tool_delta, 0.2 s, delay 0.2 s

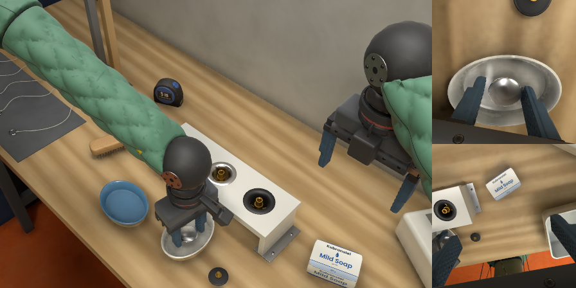R 216 516 422, 0 100 0, 73 0 -69, 110. L -44 780 499, 0 100 0, -79 0 -61, 45. Camera 802, 1 72 69, 100 -1 0

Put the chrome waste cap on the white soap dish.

R500500500500500500500 L500500487
